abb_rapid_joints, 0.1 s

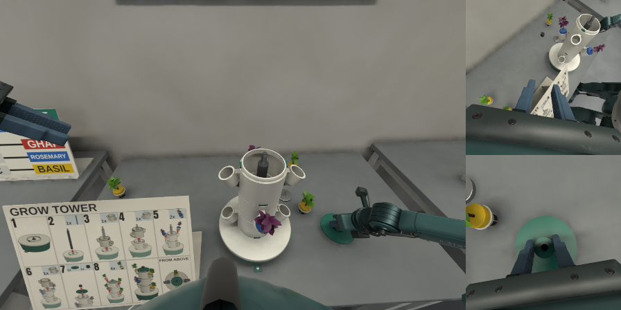R joints 50 74 -92 104 -139 37 55, 417 -388 27, 42 1 -91, 0 -100 -1, 33. L joints 73 85 -46 114 122 -79 151, 397 290 443, 30 -60 -74, -89 -46 1, 30. Torso joints 430. Base. Camera 113 -4 626, 75 -4 -66, -5 -100 0
T_ROB_R: MoveAbsJ [49.7,74.0,-91.6,103.9,-138.6,36.8,55.3], vmax, fine, tool0;
T_ROB_R: g_MoveTo 33.1;
T_ROB_L: MoveAbsJ [73.5,84.9,-46.2,114.2,121.9,-79.0,151.5], vmax, fine, tool0;
T_ROB_L: g_MoveTo 29.6;
Set_torso [429.8];
Set_base [0.0,0.0,0.0];

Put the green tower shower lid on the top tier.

T_ROB_R: MoveAbsJ [50.2,74.7,-91.4,105.0,-137.8,37.6,54.8], vmax, fine, tool0;
T_ROB_R: g_MoveTo 1.3;
